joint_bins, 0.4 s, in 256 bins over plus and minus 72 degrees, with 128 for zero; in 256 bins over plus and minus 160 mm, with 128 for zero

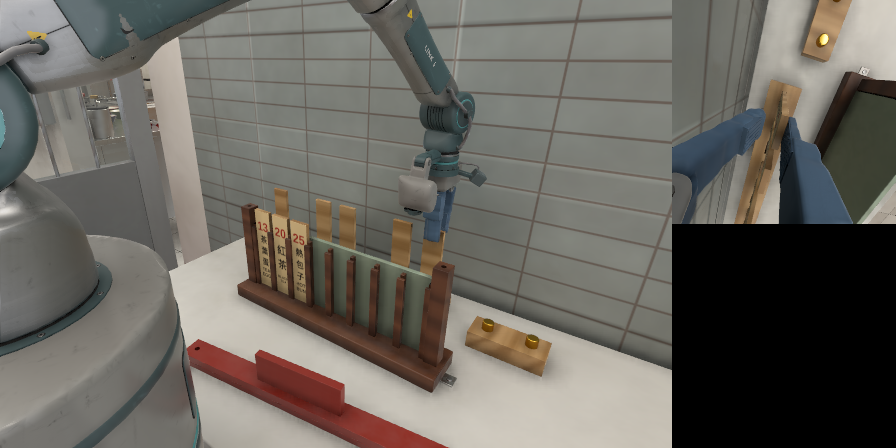R joints -4 60 74 0 46 -103, 700 45 187, -1 1 -100, -96 -29 0, 25. Torso joints 310. Base. Camera 102 -425 534, 54 74 -40, 80 -60 0

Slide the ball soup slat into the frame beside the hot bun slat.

128 129 127 127 128 129 0 128 128 128 128
